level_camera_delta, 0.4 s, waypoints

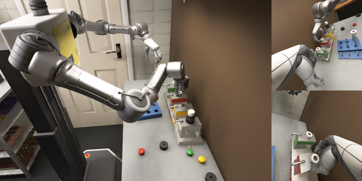R 226 616 851, -1 100 -1, 61 2 79, 43, tips 14 21 134, 26 79 135, 7 81 135, -11 45 67. L 82 517 1117, 0 100 0, -73 0 69, 70, tips 12 -8 134, 25 -94 136, 7 -94 136, -12 -94 132. Base. Camera 1615, -4 57 82, 100 7 0

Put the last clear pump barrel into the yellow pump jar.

R458466492500500500499t500501500i500501500m500499500r501498504 L500500500500500500501t500500500i500500500m500500500r500500500 B500500500
